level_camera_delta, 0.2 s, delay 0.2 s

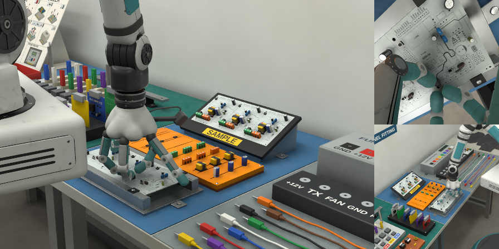R -107 466 1015, 0 100 0, -74 0 -68, 14, tips 0 -15 132, 113 -37 128, 9 12 132, -8 12 132, -113 -37 129. Base. Camera 488, 0 33 94, 100 -1 0

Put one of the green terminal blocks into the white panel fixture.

R500484499500500500501t500500500i500500500m500500500r500500500l500500500
